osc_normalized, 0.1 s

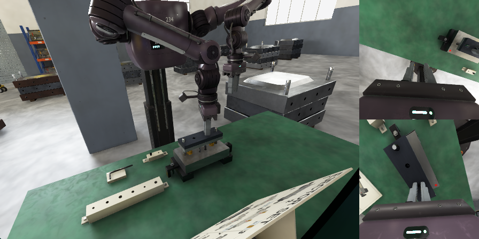R 443 25 144, 0 0 -100, -92 39 0, 9. L 342 235 245, 0 0 -100, 26 -97 0, 25. Base. Camera 901 -290 481, -82 36 -45, 44 90 -7

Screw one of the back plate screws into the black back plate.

[0.001, 0.000, 0.003, -0.001, -0.001, -0.316, 1.00, 0.000, 0.000, 0.000, 0.000, 0.000, 0.000, 0.55, 0.000, 0.000, 0.000]
